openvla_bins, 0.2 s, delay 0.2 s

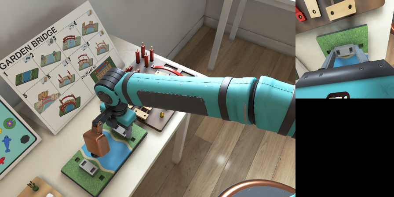R -93 107 871, 0 62 78, 82 44 -35, 58. Camera 786, -1 -62 -79

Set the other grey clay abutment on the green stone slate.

128 128 128 129 128 128 168
